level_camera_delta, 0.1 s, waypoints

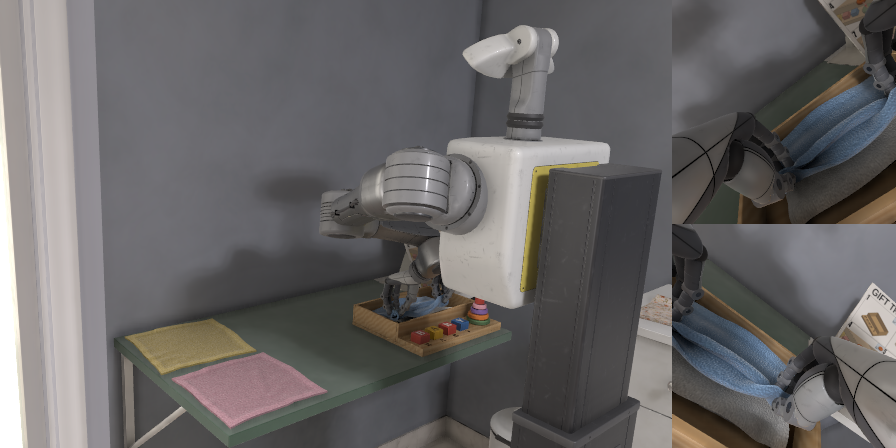R 345 611 1787, -8 99 9, -64 -12 76, 5, tips 18 44 133, 25 64 136, 6 65 136, -11 58 131. L 204 612 1668, -8 99 9, 63 11 -76, 5, tips 18 -45 132, 24 -65 135, 6 -67 135, -11 -62 132. Base. Camera 669, 1 22 98, 100 -4 0

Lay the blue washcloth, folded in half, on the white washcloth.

R505509494500500500495t501516493i498486495m500492497r500501500 L505509494501500501495t501487495i499512496m500505497r500500500 B500501499
